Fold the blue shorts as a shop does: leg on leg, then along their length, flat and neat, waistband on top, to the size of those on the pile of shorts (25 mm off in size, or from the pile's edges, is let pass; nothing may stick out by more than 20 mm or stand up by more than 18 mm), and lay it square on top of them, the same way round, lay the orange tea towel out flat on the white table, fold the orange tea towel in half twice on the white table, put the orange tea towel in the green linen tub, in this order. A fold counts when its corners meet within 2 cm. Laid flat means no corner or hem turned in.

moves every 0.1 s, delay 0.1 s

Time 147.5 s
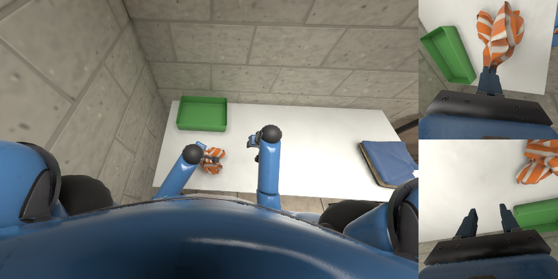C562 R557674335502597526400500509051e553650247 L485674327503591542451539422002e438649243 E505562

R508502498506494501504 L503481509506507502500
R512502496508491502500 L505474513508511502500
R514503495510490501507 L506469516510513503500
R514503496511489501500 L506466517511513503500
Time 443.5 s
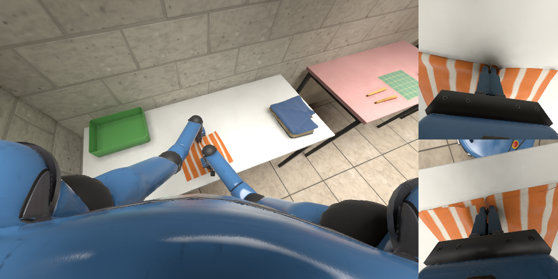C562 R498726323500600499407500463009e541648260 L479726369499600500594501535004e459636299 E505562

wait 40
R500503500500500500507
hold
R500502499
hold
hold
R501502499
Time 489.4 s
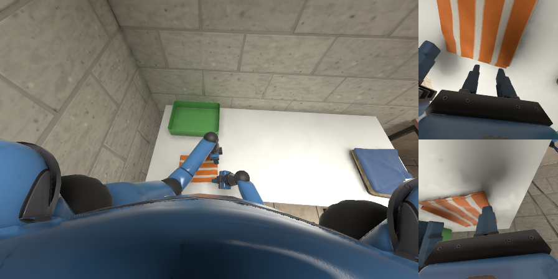C562 R505725299444582512491508401000e559647221 L509720331519597487497514599039e457647272 E505562

R505500485 L490499479500498498504
R504500487 L492500477
R504501488 L493500476
R502501491 L495500479
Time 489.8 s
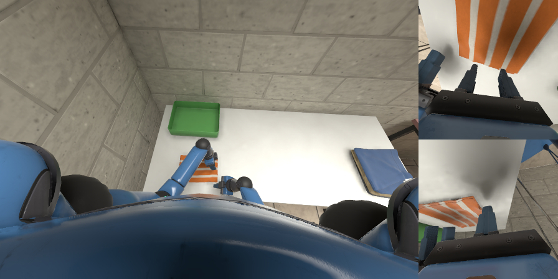C562 R507725292444582512491508401000e561645214 L505719322525596489494513599048e450649261 E505562

R501501494 L496501484
R501500497 L498501492
L499500498500500500503
hold
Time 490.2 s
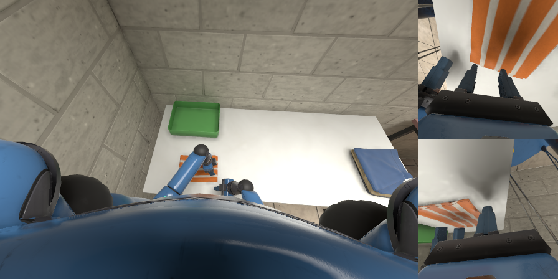C562 R508725289444582512491508401000e562644212 L503720315525596489494513599048e447650255 E505562

hold
hold
hold
hold
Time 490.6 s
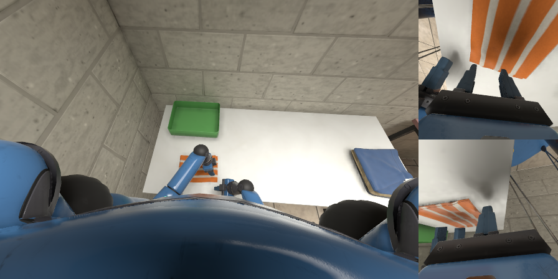C562 R508725289444582512491508401000e562644212 L503720315525596489494513599051e447650255 E505562

R508499500500500501500 L499499500499496501500
R518497500499500501500 L498498500499490503496
R526496501497500500500 L497498499499486504500
R529495503497499500500 L496498499498484504495
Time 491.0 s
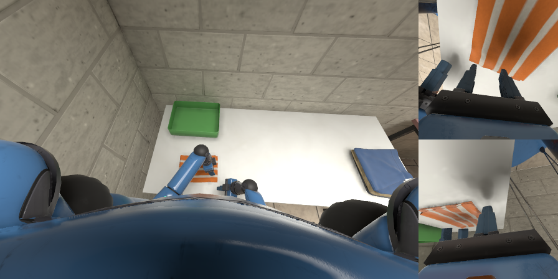C562 R513724289443581511491507401000e559644210 L502719315523597490483514598051e446650254 E505562

R527496506497499500500 L496498499498483505500
R523497509496500500500 L497499498498482505500
R517498512 L498500497498482505500
R512499514498500500500 L498500496499482505497
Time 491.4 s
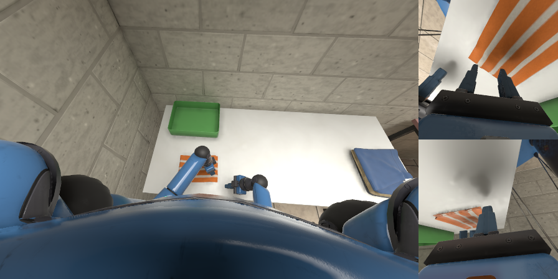C562 R524722292442581507491502400000e550645214 L501718315518598493457514589046e446650253 E505562

R509500520 L499501495499482504500
R507500525 L499502493500482504500
R506500530 L498502491500482504500
R506500533 L498503489500482504500
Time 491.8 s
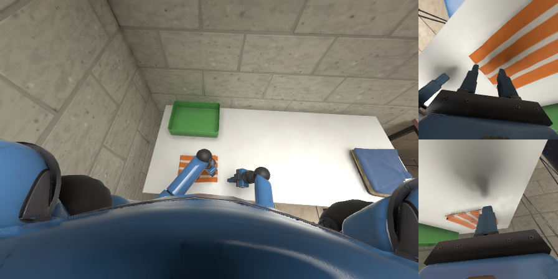C562 R528722302442581506491501400000e549648222 L500719312513599497433511573043e444650252 E505562

R505499532 L498504489500483504500
R504499530 L499504490499483503496
R502500527 L499503491499482503500
R500500523 L499503491500482503500
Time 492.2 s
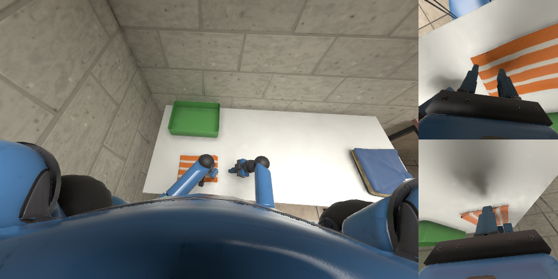C562 R530722315442581505491500400000e551650236 L499721307508600499415507553043e442650249 E505562

R496501521 L500503491500482503500
R493502521 L501503491499481502500
R489502520 L501504492499481502500
R485503518 L501504493500482502497
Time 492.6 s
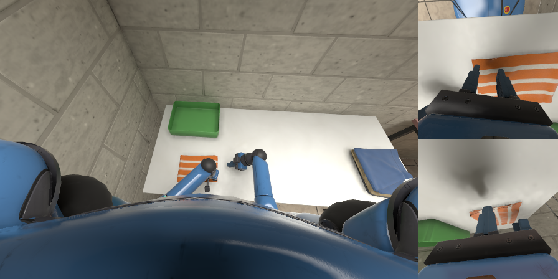C562 R528723325442581506491501400000e553650246 L500722303504600500404504526039e441650248 E505562

R482504515 L502504494500482502500
R480505513 L501505494499483502500
R476506510 L501508495499488501500
R473507506 L501510496500494501500
